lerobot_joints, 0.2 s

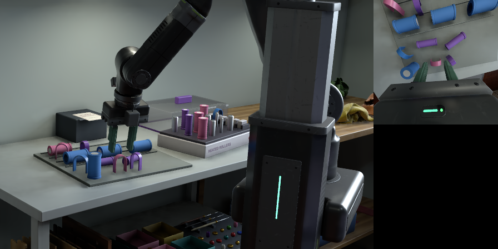R joints -115 40 102 -19 33 76, -48 461 77, 12 17 -98, 82 -57 0, 41. Torso joints 417. Base. Camera -1404 -274 514, 90 37 -23, 39 -92 6
{"j1.pos": -115.5, "j2.pos": 40.2, "j3.pos": 101.9, "j4.pos": -19.1, "j5.pos": 33.3, "j6.pos": 75.8, "grip.pos": 37, "t1.pos": 417.1, "forward.pos": 0.0, "left.pos": 0.0, "turn_left.pos": 0.0}

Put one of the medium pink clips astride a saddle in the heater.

{"j1.pos": -115.5, "j2.pos": 40.5, "j3.pos": 101.9, "j4.pos": -19.3, "j5.pos": 33.1, "j6.pos": 76.5, "grip.pos": 37, "t1.pos": 417.0, "forward.pos": -0.3, "left.pos": -0.1, "turn_left.pos": 0.0}
